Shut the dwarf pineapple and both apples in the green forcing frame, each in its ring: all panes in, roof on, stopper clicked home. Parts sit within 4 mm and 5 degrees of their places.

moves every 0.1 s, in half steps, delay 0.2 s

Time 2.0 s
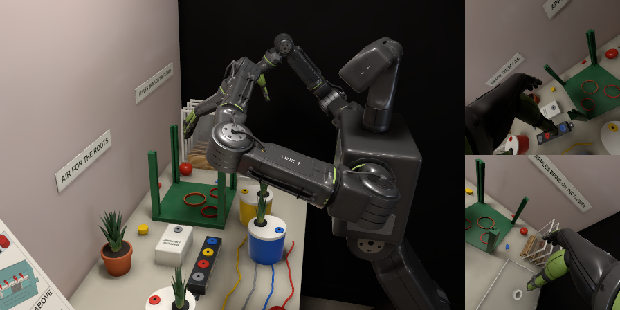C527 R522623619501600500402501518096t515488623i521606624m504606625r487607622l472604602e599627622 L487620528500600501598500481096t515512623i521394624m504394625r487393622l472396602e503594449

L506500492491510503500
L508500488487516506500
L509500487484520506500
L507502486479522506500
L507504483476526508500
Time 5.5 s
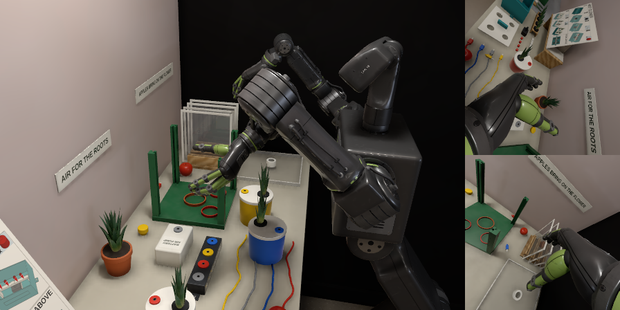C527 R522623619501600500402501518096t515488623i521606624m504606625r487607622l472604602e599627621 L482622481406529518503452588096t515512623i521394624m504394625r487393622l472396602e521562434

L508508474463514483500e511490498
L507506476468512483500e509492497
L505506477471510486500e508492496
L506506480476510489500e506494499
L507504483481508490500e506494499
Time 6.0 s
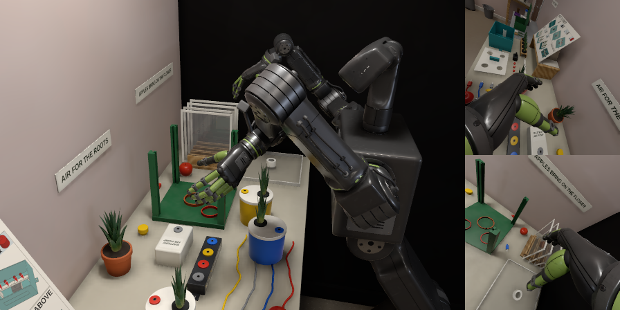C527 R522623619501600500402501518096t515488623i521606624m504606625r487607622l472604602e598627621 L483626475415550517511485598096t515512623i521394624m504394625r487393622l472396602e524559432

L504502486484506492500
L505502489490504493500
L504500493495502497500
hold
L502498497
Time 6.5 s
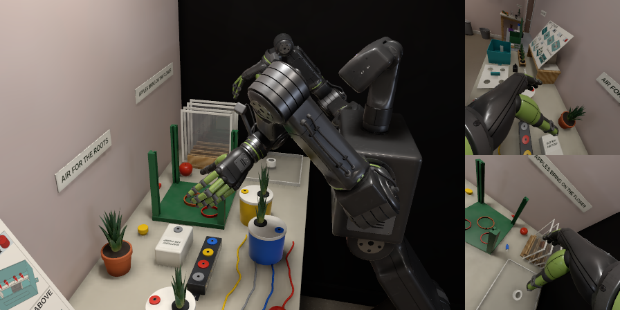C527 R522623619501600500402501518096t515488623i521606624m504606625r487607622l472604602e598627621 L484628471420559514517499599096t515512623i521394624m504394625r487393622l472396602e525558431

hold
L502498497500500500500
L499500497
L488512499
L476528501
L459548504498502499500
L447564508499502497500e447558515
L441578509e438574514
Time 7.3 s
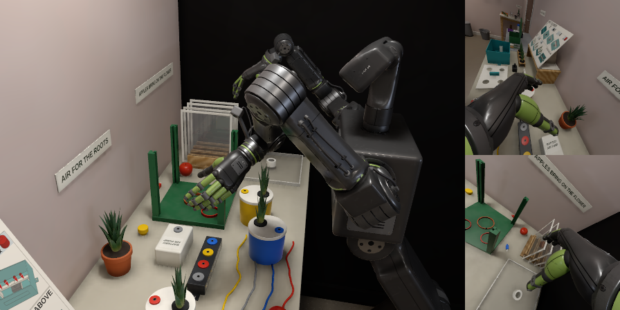C527 R522623619501600500402501518096t515488623i521606624m504606625r487607622l472604602e598627621 L482631472420559514517500599096t515512623i521394624m504394625r487393622l472396602e523560432

L438584507501498498500e437588511
L439586505e446590512
L442588505e452594504
L445588507e457600503
L448590506e465602503
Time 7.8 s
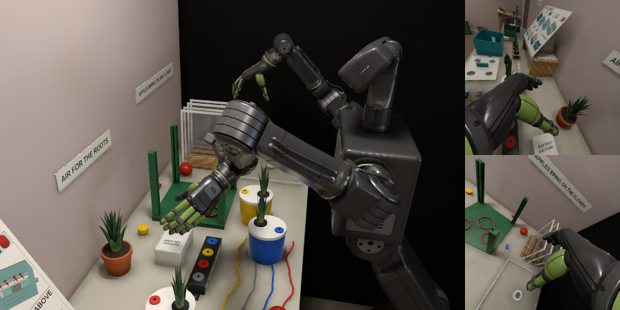C527 R522623619501600500402501518096t515488623i521606624m504606625r487607622l472604602e599627621 L465652474422561513517500599096t515512623i521394624m504394625r487393622l472396602e508579436

L455588506501502503500e474596507
L465582506e482588505
L471564505502500504500e490566508
L476542503e494550508
L487520501e497530501
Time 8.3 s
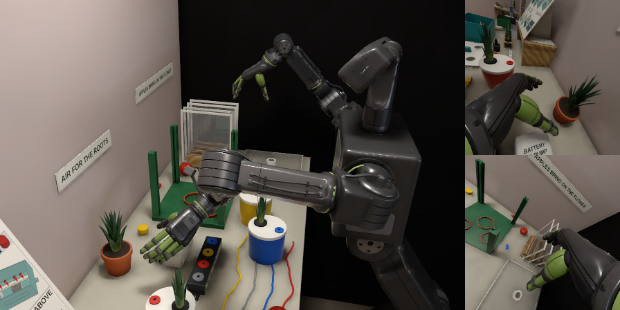C527 R522623619501600500402501518096t515488623i521606624m504606625r487607622l472604602e599627622 L451677476421560513517501599096t515512623i521394624m504394625r487393622l472396602e499605437

L497506498500502500500
hold
L501496498
hold
hold
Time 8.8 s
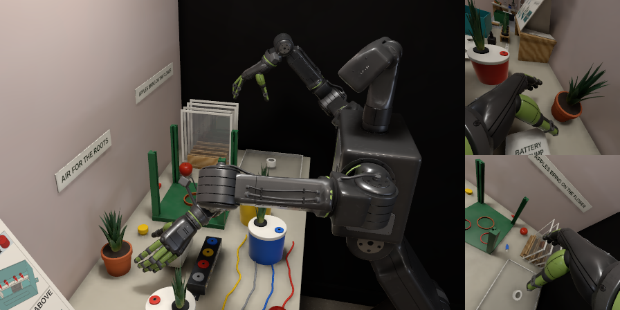C527 R522623619501600500402501518096t515488623i521606624m504606625r487607622l472604602e599626622 L448683477420559514517500598096t515512623i521394624m504394625r487393622l472396602e499612437

hold
hold
hold
L503496495
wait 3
L486504500t500497501i500502501m500501500r500503500l500502501
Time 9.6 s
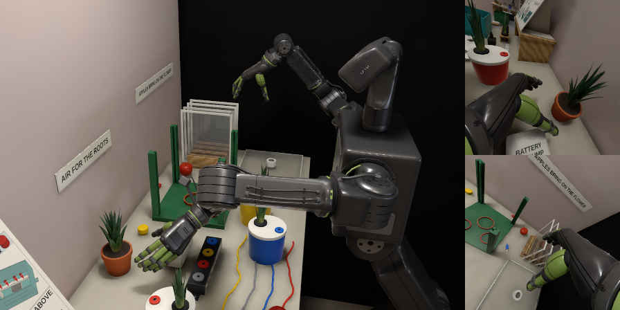C527 R522623619501600500402501518096t515488623i521606624m504606625r487607622l472604602e599626622 L448682477420559514517500598096t515512623i521394624m504394625r487393622l472396602e499612437

L468512501t500486503i500507502m500504500
L452520504t500493502i500504501m500502500r500502500e497536505
L441524506t500502500i500499500e500548507
L436526506
L440522508
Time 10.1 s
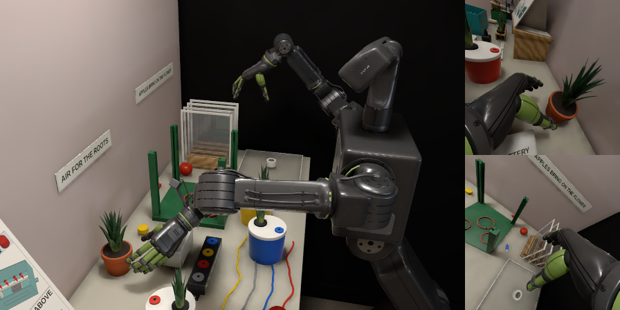C527 R522623619501600500402501518096t515488623i521606624m504606625r487607622l472604602e599626622 L440686478420559514517500599090t515503625i521400626m504396625r488396622l472398603e499616438

L453516510
L465512506
L473508504
L480506501
L488504499
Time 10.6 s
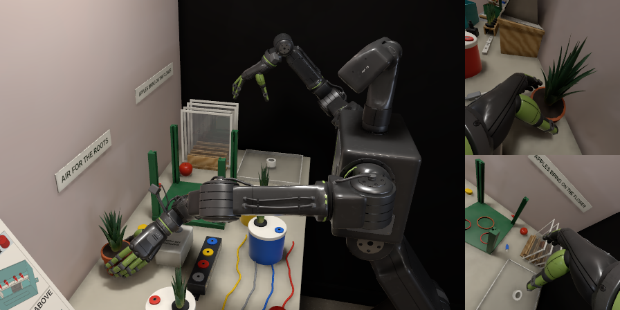C527 R522623619501600500402501518096t515488623i521606624m504606625r487607622l472604602e599626622 L426691480420559513517501599096t515510624i521396625m504396625r488396622l472398603e499624443

hold
hold
hold
Lt500498500
hold
Lt500492501i500507501m500505500r500505500l500501501
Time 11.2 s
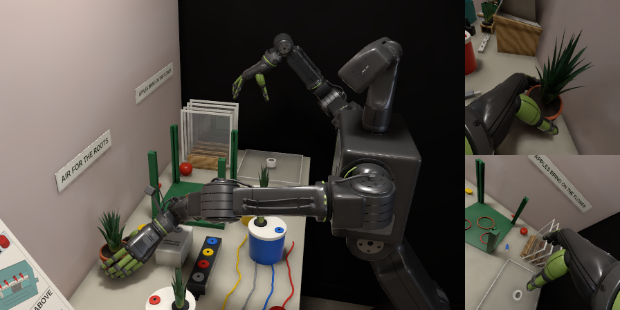C527 R522623619501600500402501518096t515488623i521606624m504606625r487607622l472604602e599626622 L423692480420559514517500599096t515511623i521396625m504396625r488396622l472398603e500626445

Lt500492501
Lt500493501m500505500r500505500
Lt499500500i500503500m500505500r500505500l500503501
Lt500502500i500504500m500505500r500505500l500503502
Li500499500m500505500r500505500
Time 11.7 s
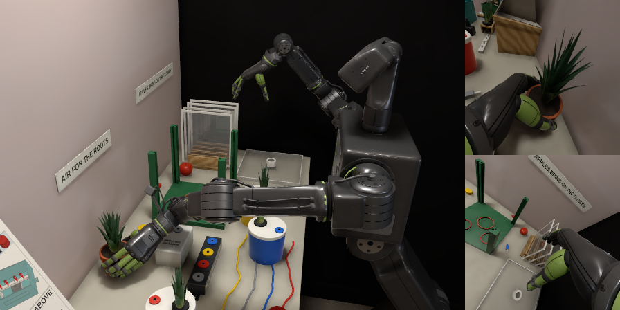C527 R522623619501600500402501518096t515488623i521606624m504606625r487607622l472604602e599626622 L423692480420559514517500599085t515502624i521403626m504401625r488401622l472399604e500626445

Lm500505500r500505500l500499500
Lm500505500r500505500l500501500
Lm500505500r500505500l501502501
Li500499500m500505500r500505500l501504502
Lm499500500r500501500l500505502
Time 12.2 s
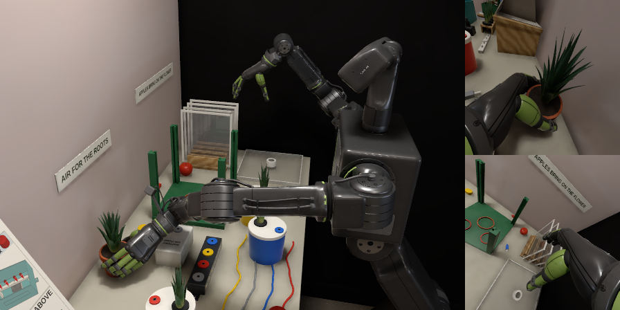C527 R522623619501600500402501518096t515488623i521606624m504606625r487607622l472604602e599626622 L423692480420559514517500599084t515505624i521402626m504409625r488409622l472402606e500626445

Lt500489502i500504501m500502500r500499500l500505502
Lt500478502i500511502m500504500
Lt501471501i499514502m500507500
Lt501475500m500509499
Li499514501m500510499
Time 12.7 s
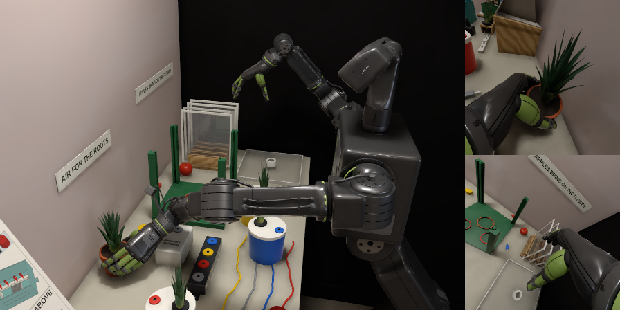C527 R522623619501600500402501518096t515488623i521606624m504606625r487607622l472604602e599626622 L423692480420559514517501599078t515500625i521403626m504410626r488411622l473409608e500626445

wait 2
Li500511501
L502486497
L502466497
L505442503502504501500
L515426510502510501500
L526426519500518500500
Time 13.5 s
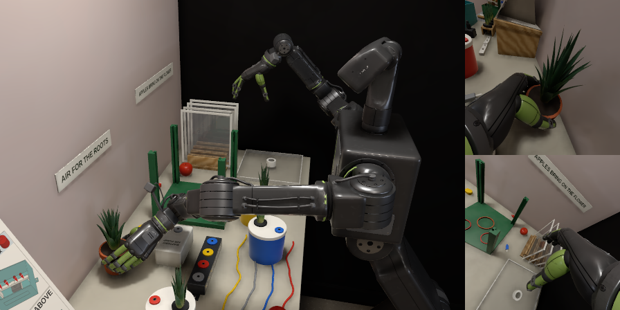C527 R522623619501600500402501518096t515488623i521606624m504606625r487607622l472604602e599626622 L423688480420559514517500598076t515499625i521405626m503410625r488411622l473409609e499624444

L537438532500528500500
L544456539500536500500
L545466541500538500500
L545474541500536500500e504466483
L546478543501536498500e505464489
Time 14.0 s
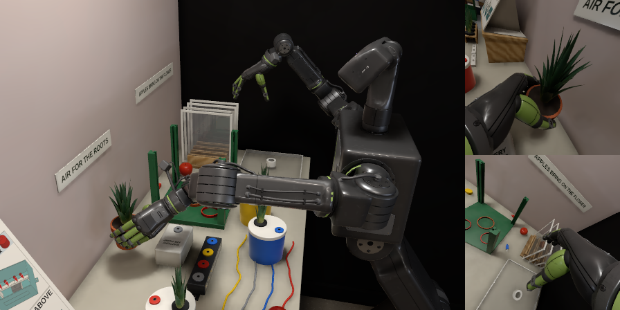C527 R522623619501600500402501518096t515488623i521606624m504606625r487607622l472604602e599626622 L432673489426559533541500591076t515499625i521405626m503410625r488411622l473409609e499610436

L545482544501536498500e504470493
L544486546500536500500e505472496
L543490548502536501500e504478501
L542492549502536501500e504480505
L540494553500538500500e503482509
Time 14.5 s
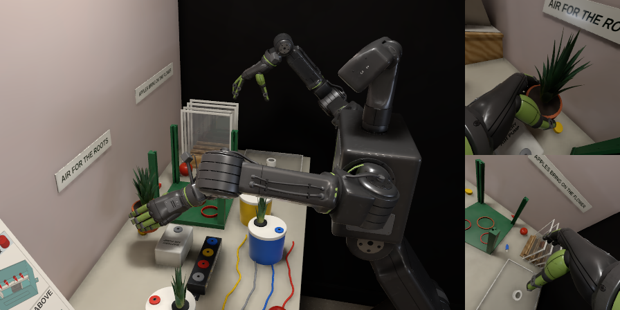C527 R522623619501600500402501518096t515488623i521606624m504606625r487607622l472604602e599626622 L445669503441559556569501572076t515499625i521405626m503410625r488411622l473409609e500602433

L538498554501538498500e504484512
L537500556501536498500e503490517
L533500558500536500500e503492521
L528500562500536500500e501498527
L526500565500536500500e501498527
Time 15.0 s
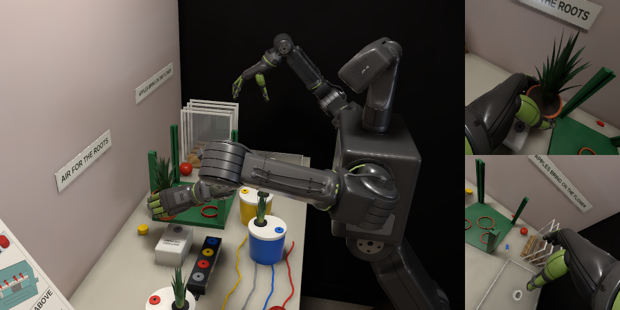C527 R522623619501600500402501518096t515488623i521606624m504606625r487607622l472604602e599627622 L456669520464559572590500544076t515499625i521405626m503410625r488411622l473409609e501597435

L525502564500536500500e500504529
L519504565501536498500e501508532
L517506569503536499500e500516533
L517510569502536501500e498526535
L516512570500536500500e499532538
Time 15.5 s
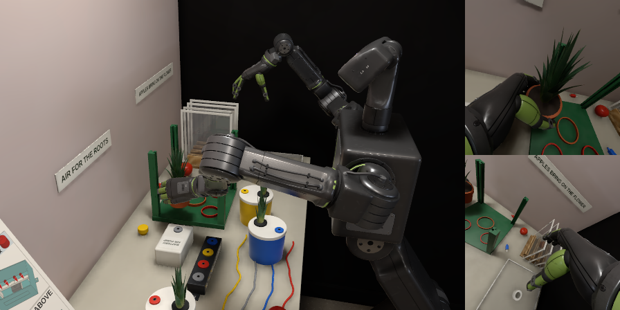C527 R522623619501600500402501518096t515488623i521606624m504606625r487607622l472604602e599626622 L463671539491559580599500511076t515499625i521405626m503410625r488411622l473409609e501598443

L518516574500536500500e502534547
L520520571503534499500e503542550
L524526566503532499500e502556540
L521528552500526500500e501566532
L516526534500518500500e501558520
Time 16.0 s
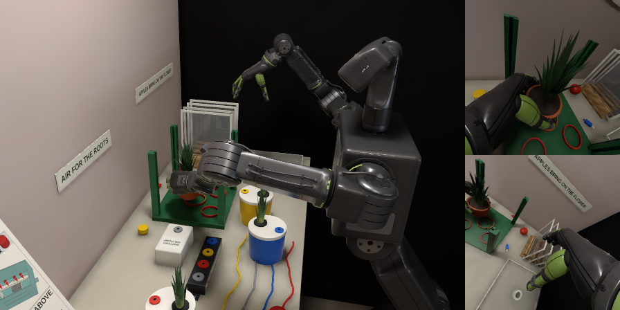C527 R522623619501600500402501518096t515488623i521606624m504606625r487607622l472604602e599626622 L469676559518559579597500477076t515499625i521405626m503410625r488411622l473409609e502606453

L509518518e504538512
L504506505502502501500t503477500e502518511
hold
hold
hold
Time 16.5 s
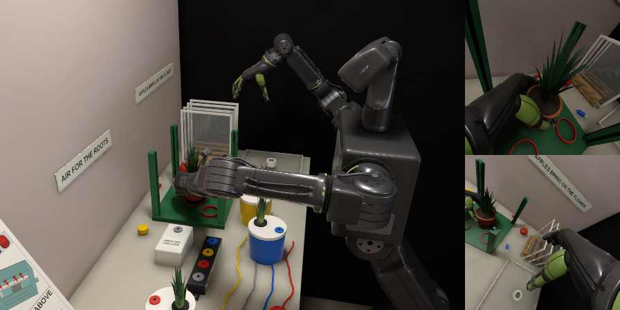C527 R522623619501600500402501518096t515488623i521606624m504606625r487607622l472604602e599626622 L472682566527559576594500466076t515499625i521405626m503410625r488411622l473409609e502618458

hold
L503504502
L504514505
L505516503
L503512499
L501510498
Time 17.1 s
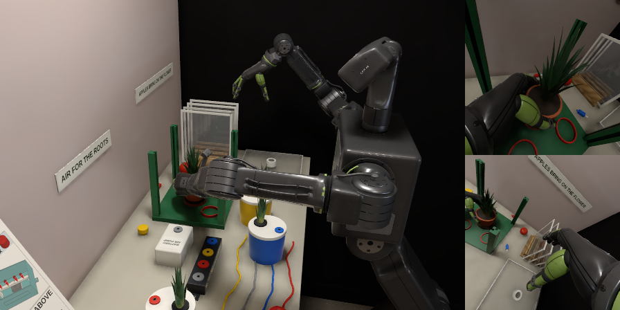C527 R522623619501600500402501518096t515488623i521606624m504606625r487607622l472604602e599626622 L472684567527559576594500466076t516499625i521405626m503410625r488411622l473409609e502620459

L501510496
L502506497
hold
L502498497t500477500
hold
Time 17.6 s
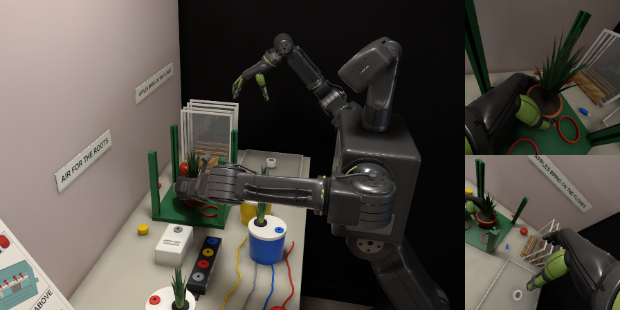C527 R522623619501600500402501518096t515488623i521606624m504606625r487607622l472604602e599626622 L472688567527559576594500466076t516499625i521405626m504410625r488411622l473409609e503624459

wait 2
Lt500489501i500506501m500505500
L501496498t501500500i499500500m500501500
Lt500502500i500498500m500498500r500498500l500498499
Lt500504500i500496500m500495500r500495500l500496498
Lt500509499i500494500m500484500r500484500l500489495
Lt500510498i500491498m500486500r500486500l500489495
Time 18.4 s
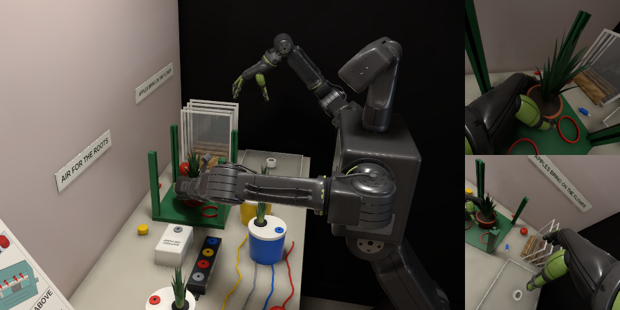C527 R522623619501600500402501518096t515488623i521606624m504606625r487607622l472604602e599626622 L472687567527559576594500466081t515502625i521404626m504409625r488410622l473408608e503623459

Lt501508498i500494499m500491500
Lt500504499i500498500
Lt500499500l499499500
hold
Lt500497501
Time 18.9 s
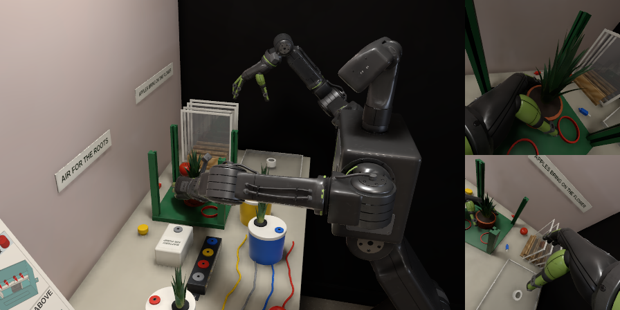C527 R522623619501600500402501518096t515488623i521606624m504606625r487607622l472604602e599626622 L472687567527559576594500466096t515514623i521396625m504395626r488395622l473397603e503623459

hold
Lt500498501l500499499
hold
hold
Rr500499500
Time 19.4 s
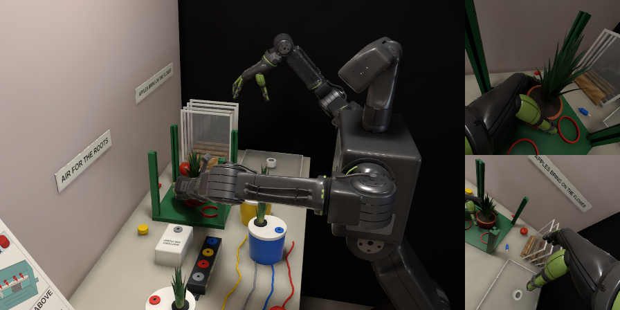C527 R522623619501600500402501518096t515488623i521606624m504606625r487607622l472604602e599626622 L472687567527559576594500466096t515510624i521396625m504395626r488395622l472399604e503623459

Ri501500500m501500500r500480501l501492504
Ri502500500m502500500r501448487l503463506
Rr502437457l507439486
Ri502500500r502457447l507445457
Rr502485460l504473453
Rr501498486l501496471
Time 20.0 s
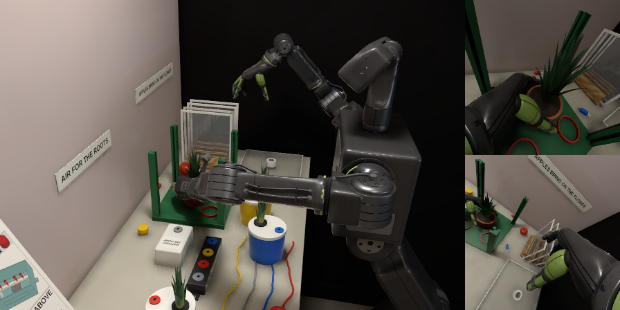C527 R522623619501600500402501518096t515488623i523605624m506606625r488555608l474566608e599626622 L472687567527559576594500466096t515510624i521396625m504395626r488395622l473400605e503623459

Rr500500498l500500493
R499500497t500505501i500493501m500494500r500500497l500500497 L500496493
R483510496499500502500t500512501i500486501m500488500l500500498e500502500 L495488478
R464524496499500504500t500512501i500486501m500488500e496504499 L488480461
R447540496500500507500t500512500i500495500m500488500e485518497 L482474445
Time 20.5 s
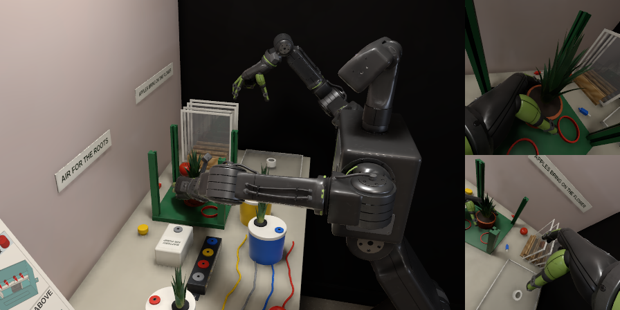C527 R522623619501600500402501518096t515489623i524604625m506605625r490540569l479538562e599626622 L472687567527559576594500466096t515510624i521396625m504395626r488395622l473400605e503623459

R434556495500500507500t500505500i500496500m500495500 L480472436e487472451
R427568495500500507500t500501500i500501500m501500500 L480470432e490468446
R426572496502502508500t500510500i500494500m500496500r500500498l500500499 L487470429498502499500e493462445
R427576497503502507500t500502500i500501500m500499500r500500499l501500500 L504466418496502499500e498440446
R429578499503500507500t500512500i500495500m500494499r500500499l500500499 L519458410493500500500e505422438
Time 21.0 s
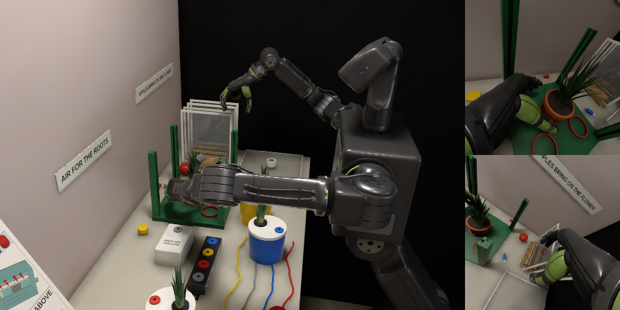C527 R506636618496600499402496518073t515503624i524590626m506591625r490540567l479539560e593633620 L467681553527559576594501466096t515510624i521396625m504395626r488395622l473400605e499616446

R429578499503498507500t500497500i500501500m501500500r500500501l500500501 L525458404488500499500
R429576499506500506500 L526456402487502498500
R426576499506500506500t500494500m500502501 L522456402488504497500
R424574502503500507500 L516456400488504497500
R422572506501500506500 L510454401486504496500
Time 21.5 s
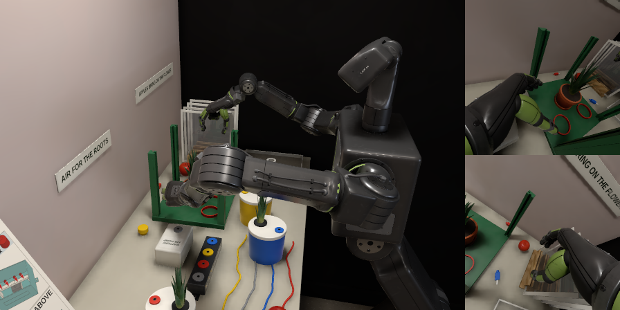C527 R485657618490600501402490518065t515508625i524588626m507588625r490540566l479539560e582645615 L471671529527565571594498466096t515510624i521396625m504395626r488395622l473400605e502596429

R422570509501500506500 L509452403485506497500
R431566510503500507500 L506452403485506497500e542472418
R441560509503500507500 L504450404488504497500e545490410
R460548507504500505500 L502450403488504497500e547508404
R476534503502500504500 L504448404487504498500e548526402
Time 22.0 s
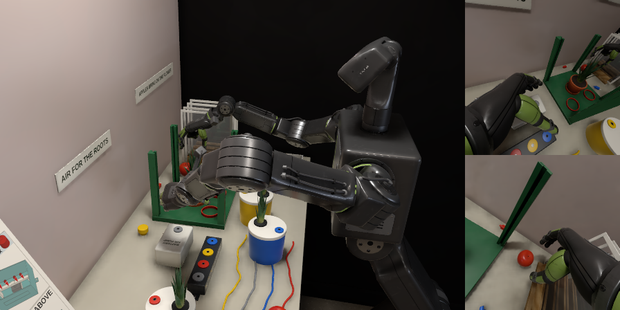C527 R464677620486599502403486517069t515505625i524589626m506589626r490540566l478539560e567653606 L473659502531572562593491463096t515510624i521396625m504395626r488395622l473400605e512583407

R491516503 L505448405488504499500e550540406
L505448405490502501500e551546416
L505448405490504501500e549552427
L505448405488504499500e544554438
L505452402487504498500e541540453
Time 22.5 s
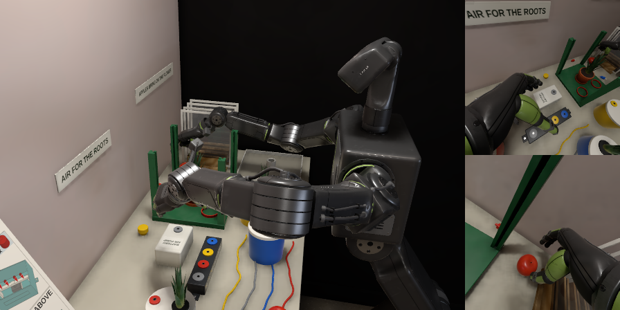C527 R457686621483599503403483517069t515505625i524589626m506589626r490540566l478539560e562656602 L474646476533578553592486463096t515510624i521396625m503395626r488395622l473400605e526589382

L505450402487504498500e540522464
L505450405488504497500e533510476
L506448408486504496500
L506450415484504495500
L505456424486504493500
